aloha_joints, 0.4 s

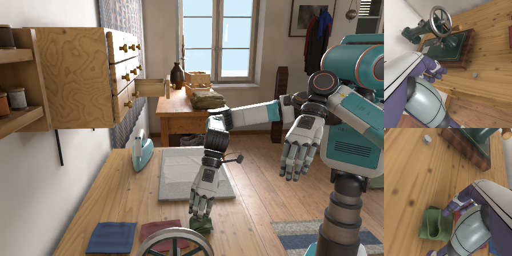R joints 72 62 -64 102 66 -69 10, 581 -307 68, -8 -20 -98, 89 43 -16, 69, tips 15 -2 122, 21 69 123, 4 95 123, -12 96 119, -28 95 102. L joints 92 10 -61 107 51 -116 77, 515 -78 265, 0 0 -100, -100 0 0, 93, tips 15 10 122, 21 -103 119, 4 -105 123, -13 -106 119, -28 -102 98. Torso joints 289. Camera 1149 123 570, -72 -62 -31, -65 76 0
[1.606, 0.169, -1.060, 1.864, 0.883, -2.024, 1.336, 1.00, 0.015, 0.010, 0.122, 0.021, -0.103, 0.119, 0.004, -0.105, 0.123, -0.013, -0.106, 0.119, -0.028, -0.102, 0.098, 1.258, 1.076, -1.120, 1.788, 1.144, -1.211, 0.177, 0.74, 0.015, -0.002, 0.122, 0.021, 0.069, 0.123, 0.004, 0.095, 0.123, -0.012, 0.096, 0.119, -0.028, 0.095, 0.102, 0.289]

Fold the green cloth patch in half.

[1.607, 0.168, -1.059, 1.864, 0.884, -2.025, 1.336, 1.00, 0.015, 0.010, 0.122, 0.021, -0.103, 0.119, 0.004, -0.105, 0.123, -0.013, -0.106, 0.119, -0.028, -0.102, 0.098, 1.283, 1.066, -1.131, 1.735, 1.304, -1.219, -0.186, 0.75, 0.015, -0.002, 0.122, 0.021, 0.069, 0.123, 0.004, 0.095, 0.123, -0.012, 0.095, 0.119, -0.028, 0.095, 0.102, 0.289]
